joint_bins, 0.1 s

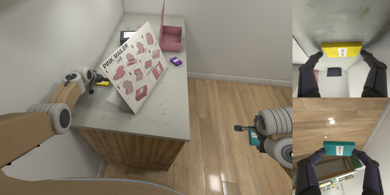R joints 20 29 -39 110 24 -105 8, 419 -334 117, 32 -35 -88, 95 14 29, 68, tips 0 -49 146, 0 36 147. L joints 34 11 15 45 -9 -42 -92, 594 440 20, 61 10 -79, -16 99 0, 102, tips 0 60 147, 0 -58 147. Torso joints 591. Base. Head 16 53. Camera 88 21 652, 57 16 -80, 27 -96 0

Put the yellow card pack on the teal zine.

128 128 128 128 128 128 128 108 128 128 128 128 128 128 128 128 128 127 128 129 128 209 128 128 128 128 128 128 128 128 128 128 128 128
